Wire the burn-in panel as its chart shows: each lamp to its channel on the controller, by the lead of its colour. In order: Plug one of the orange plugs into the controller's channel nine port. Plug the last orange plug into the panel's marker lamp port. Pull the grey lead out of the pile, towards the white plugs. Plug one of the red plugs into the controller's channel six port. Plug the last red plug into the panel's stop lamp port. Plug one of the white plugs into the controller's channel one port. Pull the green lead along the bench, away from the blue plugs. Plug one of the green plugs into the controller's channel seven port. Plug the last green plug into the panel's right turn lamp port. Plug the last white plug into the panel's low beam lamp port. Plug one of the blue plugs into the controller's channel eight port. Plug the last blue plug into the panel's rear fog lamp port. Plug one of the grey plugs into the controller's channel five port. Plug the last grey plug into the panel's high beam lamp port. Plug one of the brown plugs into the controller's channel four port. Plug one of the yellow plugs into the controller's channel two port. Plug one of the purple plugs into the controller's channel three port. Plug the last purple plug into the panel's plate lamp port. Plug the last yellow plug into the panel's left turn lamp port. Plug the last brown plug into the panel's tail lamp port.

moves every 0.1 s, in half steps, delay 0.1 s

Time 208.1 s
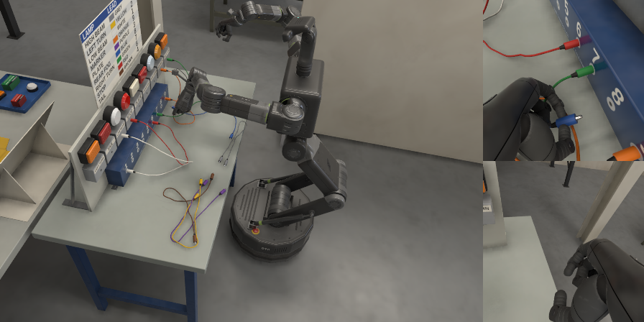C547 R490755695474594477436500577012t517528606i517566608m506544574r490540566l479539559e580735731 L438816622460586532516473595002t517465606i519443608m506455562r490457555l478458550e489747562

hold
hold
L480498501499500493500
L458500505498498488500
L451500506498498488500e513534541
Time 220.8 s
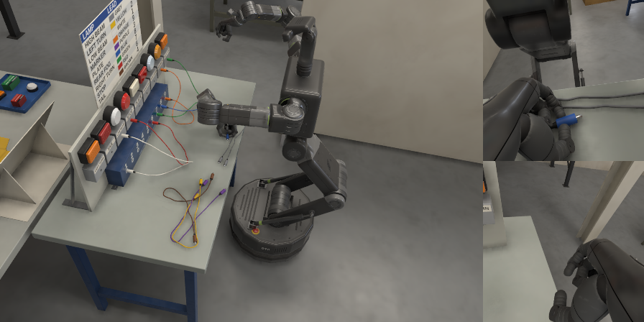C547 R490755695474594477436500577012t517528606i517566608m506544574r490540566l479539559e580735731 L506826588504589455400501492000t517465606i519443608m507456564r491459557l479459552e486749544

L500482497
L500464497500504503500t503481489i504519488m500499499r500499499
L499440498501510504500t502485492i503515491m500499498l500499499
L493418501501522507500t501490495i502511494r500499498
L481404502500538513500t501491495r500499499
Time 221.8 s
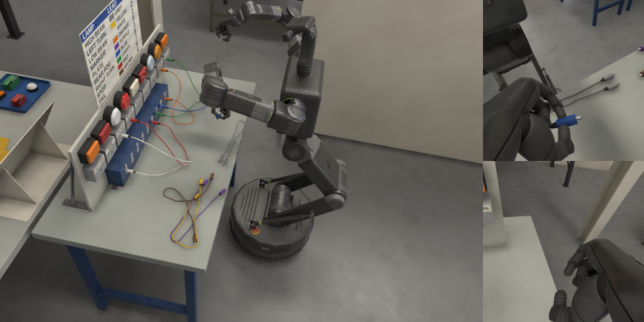C547 R490755695474594477436501577012t517528606i517566608m506544574r490540566l479539559e580735731 L492794590469588465410484540002t516465606i519443608m507455562r490457555l478458550e490728547

L418446507511558517500t504479487i504519487e519448498
L418448507511558517500e523440494
L418450507513556516500e519454482
L415450506516558513500e514470466
L413450506516558510500
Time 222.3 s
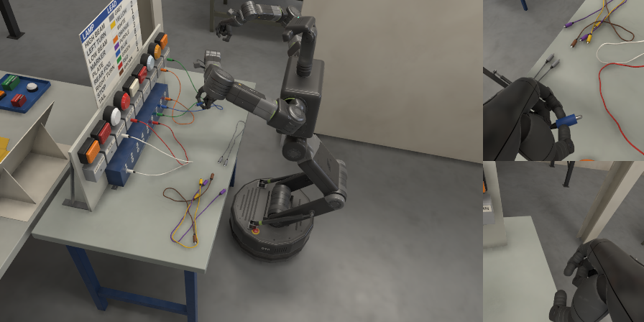C547 R491755695474594477436501577012t517528606i517566608m506544574r490540566l479539559e580735731 L469781594446584496443467575001t517465606i519443608m507455562r490457555l478458550e494716545

L413450506518558509500
L408452507519558508500
L404460508521558507500
L399476509519556505500
L401500508518552503500
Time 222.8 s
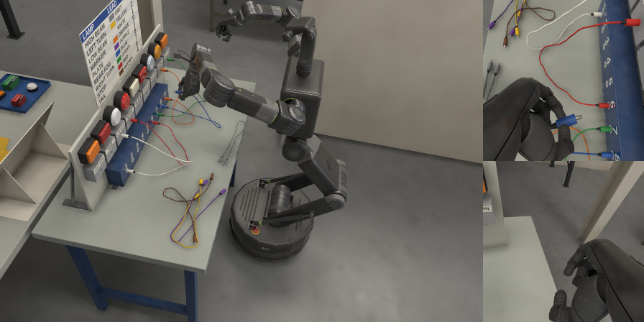C547 R490755695474594477436500577012t517528606i517566608m506544574r490540566l479539559e580735731 L446769598450578537488452587001t517465606i519443608m507455562r490457555l478458550e495714533

L415530506516544500500
L437548504513534500500
L460548501508518501500
L482534499
L494516499t504480488i504518488
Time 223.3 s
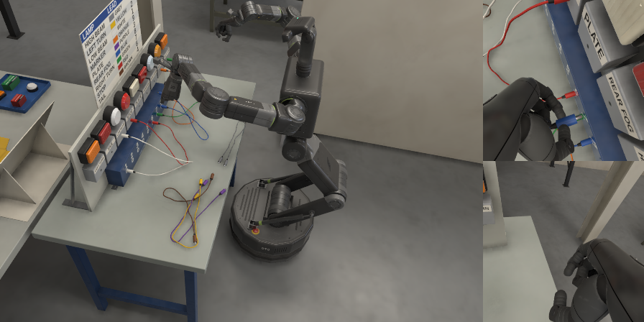C547 R490755695474594477436501577012t517528606i517566608m506544574r490540566l479539559e580736731 L429777601464574557513443581001t517465606i519443608m507455562r490457555l478458550e492725528

Lt504485492i503514492m500500499r500499500
Lt503489495i502510495r499499499
Lt502490495i502509495
hold
Lm500500501r500500501
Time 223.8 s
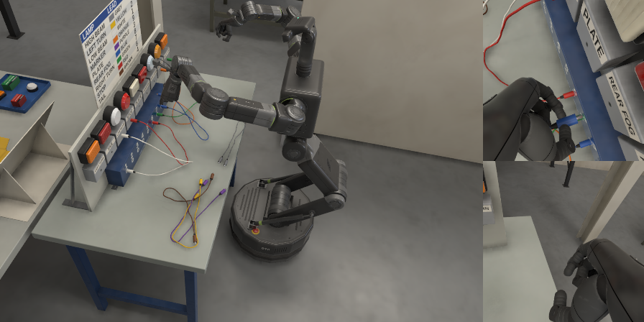C547 R490755695474594477436500577012t517528606i517566608m506544574r490540566l479539559e580736731 L428778601464573558513443581002t518466606i519443608m507455562r489457555l478458550e491726529

L500498497
L484498500501500494500
L466500502500500487500
L456500502497500487500
L460500504498500491500t502489494i501511494
L471498503t502488494
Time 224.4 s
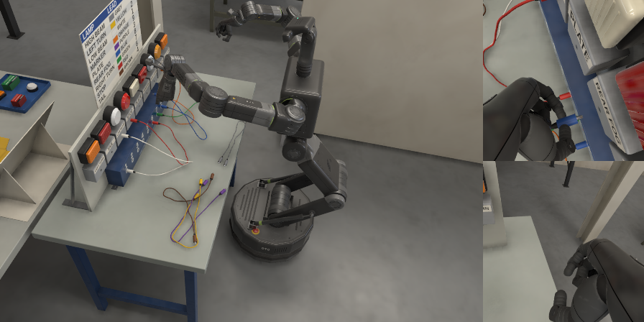C547 R490755695474594477436500577012t517528606i517566608m506544574r490540566l479539559e580736731 L422779602469576557509443581002t518466606i519443609m507455563r490457556l478458550e490728535

L482498499t502489494
L489496499t502490495i502510495
L492496499
L494498499
Lt501489495i502511494
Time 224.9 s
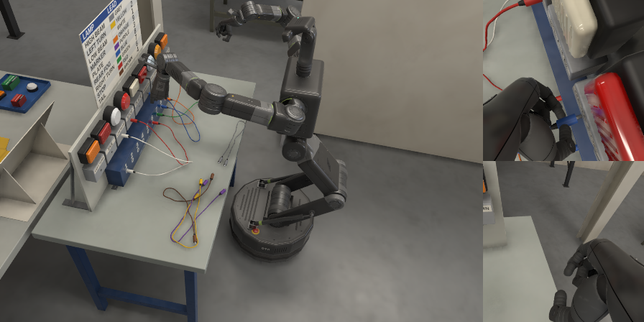C547 R491755695474594477436500577012t517528606i517566608m506544574r490540566l479539559e580735731 L417779603470577557508443582002t518466606i518443609m507455563r490457556l478458550e489730540

Lt502486493i503513492
Lt502484492i503515491
Lt503483490i503516489
Lt504481489i504518488
Lt504476485i504522484l500501501
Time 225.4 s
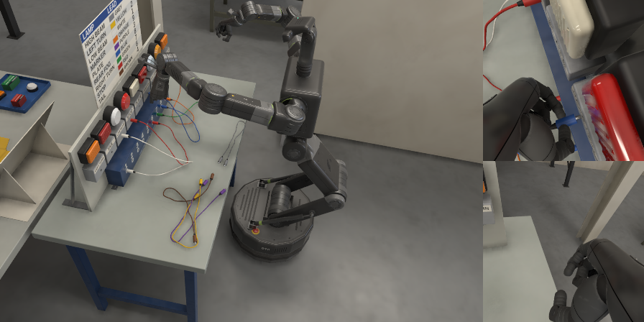C547 R490755695474594477436501577012t517528606i517566608m506544574r490540566l479539559e580735731 L417779603470577557508443582002t517465606i519443608m507455563r490457556l478458550e489730541

L497496497500498500500t504475484i504522483
L495496497
L490496498500496497500l501500500
L488498497500494497500
L486498498500494497500
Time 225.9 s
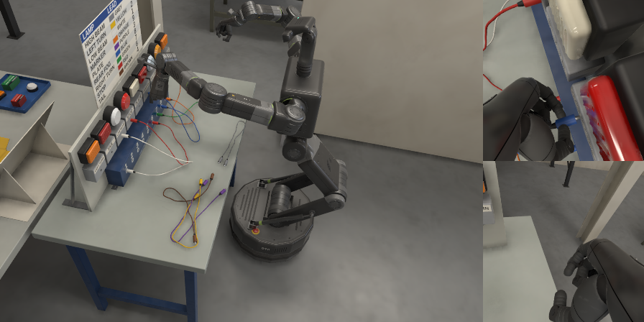C547 R491755695474594477436500577012t517528606i517566608m506544574r490540566l479539559e580735731 L416779603470577556507443582001t516465606i519443608m507455563r490457556l478458551e489730542

L484498500500494497500
L483498501500496497500
L482498499499496498500
hold
hold
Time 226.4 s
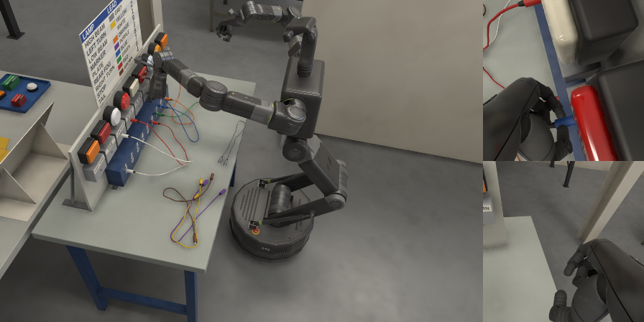C547 R491755695473594477436500577012t517528606i517566608m506544574r490540566l479539559e580735731 L414779603470578555502443582001t515465606i519443608m507455563r490457556l478458551e489731547

L493498498t507479486i504520486
L495498497t503491495i502509495
L496498498t500501500i500501500
L496498498i500499500
Lt500502500i499499500
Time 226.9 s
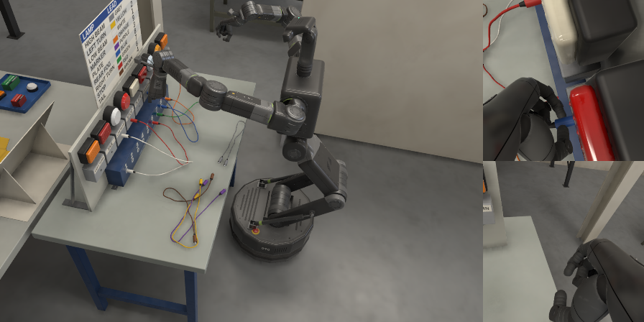C547 R491755695474594477436500577012t517528606i517566608m506544574r490540566l479539559e580735731 L414778603469578554501443582002t515465606i519442608m507455563r490457556l478458551e489731547

L502496499t500503500i499499499
L513486494t500505501i499496499
L529476492t501507501i499492499m500501505r500500503l500501501
L552470489500498500500t502503500i499492499m500501506r500502506l501502505
L574472487497494500500t503501500i500496500m500500506r501504505l500501504
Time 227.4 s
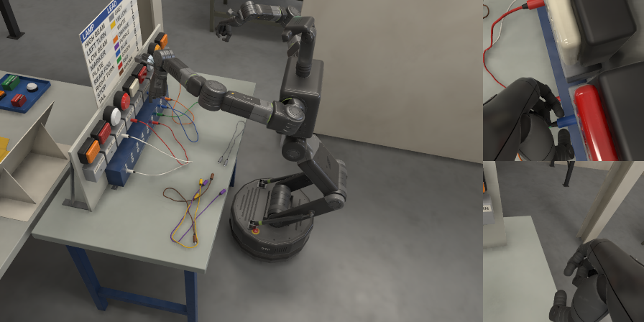C547 R490755695474594477436501577012t517528606i517566608m506544574r490540566l479539559e580735731 L416776603469578554501443582011t514471607i518436608m507455564r490457557l478459551e489729544

L593476485491484502500i500500501m500500506r500502505l500501502
L603486481484474503500i500502501m500501505r500501504l501501504
L606496479480466501500i500502500m500501504r500499503l501501504
L605506475477462500500r500500502
L603520469476460499500
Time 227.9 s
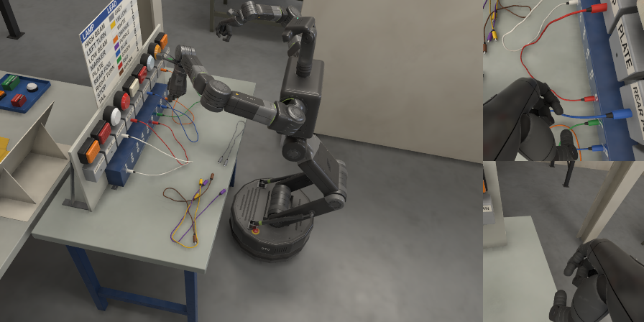C547 R491755695474594477436501577012t517528606i517566608m506544574r490540566l479539559e580736731 L438772598459582541489451586012t517472607i517434608m507456573r490460565l479461558e492720534

L598530462478458498500l500500501e508480509
L591540457479456496500e511472517
L586546454478454495500e506480521
L584554451478452492500e498500520
L578556450480452491500
